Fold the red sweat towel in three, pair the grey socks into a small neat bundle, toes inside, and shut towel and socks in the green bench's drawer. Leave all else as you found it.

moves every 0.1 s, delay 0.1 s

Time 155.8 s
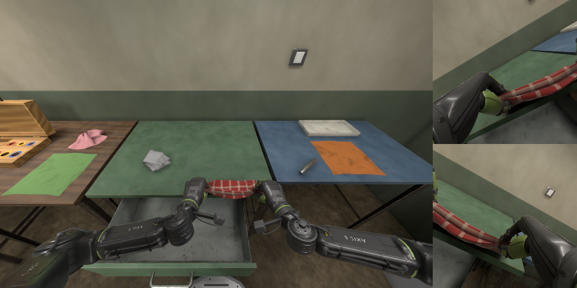C541 R536630330478581554500444583000t515535626i524548625m509551627r490543556l478542551e619588260 L486631329520587546501547412000t514465625i524450626m505450627r490457557l478458552e401611270 E500541

L500499499r500500499
hold
hold
hold
R498497498498500500500 L498497498498500500500
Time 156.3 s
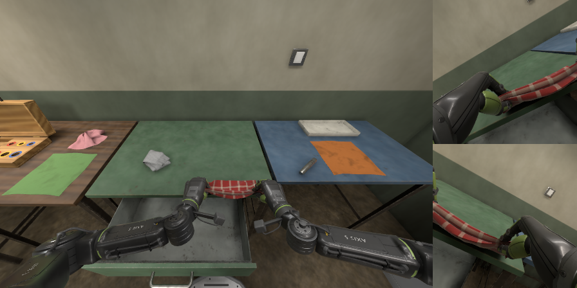C541 R536630330478581554500444583000t515535626i524548625m509551627r490543556l478542551e619588260 L486631329520587546501547412000t515465625i524450626m506450627r490457556l478459551e401611270 E500541

R497495497494500500500 L497495496495500500500
R495491496490500499500 L495491495492500501500e498492509
R494488494486500498500 L494488494489499502500e499490513
R492486492482500498500 L493487493486499502500
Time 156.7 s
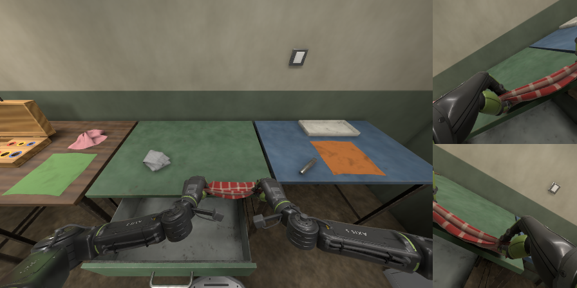C541 R535628328478587545499454589000t515535626i524548625m509551627r490543556l478542551e619587261 L485629328519590538500539408000t515465626i524450626m506450627r490457556l478459551e400609272 E500541

R491486492481500498500 L493486491485500501500t502480493
R491486491481500498500 L492486491485500501500
R491486491481501498500 L492486491485499502500
R491487491481501498500 L493486491485499502500
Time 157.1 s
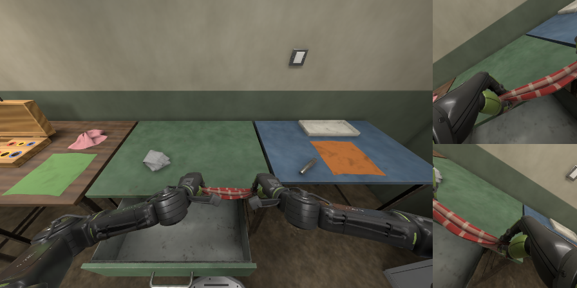C541 R532623324481596520499479598000t515535626i524548625m509551627r490543556l478542551e617582269 L482624324518597517501518402000t515465625i524450626m506450627r490457556l478459551e400605277 E500541

R492488492481500498500 L493486492486499502500
R492487492480500498500e489487524 L492487492486500502500
R491488491481500499500e487487523 L492488491485500502500
R489491488482500499500 L490491488484499501500e499490509
